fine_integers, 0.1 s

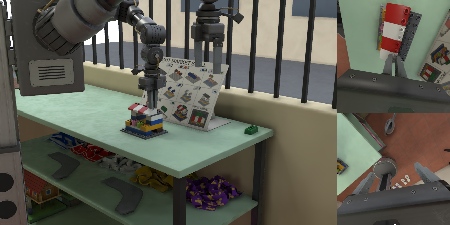R 458 -292 363, 0 0 -100, 0 -100 0, 110. L 459 214 121, 0 0 -100, 91 42 1, 9. Base. Camera -45 -1346 560, 33 90 -27, 94 -34 0
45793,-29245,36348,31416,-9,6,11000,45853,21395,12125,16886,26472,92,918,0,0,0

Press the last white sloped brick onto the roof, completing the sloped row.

45904,-29212,36302,31410,-8,-17,11000,45774,21422,10715,16900,26504,42,0,-3,0,3
